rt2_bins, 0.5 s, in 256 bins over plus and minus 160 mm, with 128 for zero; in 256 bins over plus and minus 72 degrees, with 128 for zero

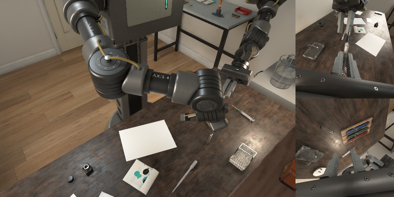R 561 8 151, -22 57 -79, -91 17 37, 30. L 501 124 161, 36 -82 -44, -93 -36 -10, 11. Base. Camera 823 -438 707, -60 37 -71, 52 85 0

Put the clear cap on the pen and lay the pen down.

0 132 135 84 107 99 183 185 128 128 128 128 128 128 255 128 128 128
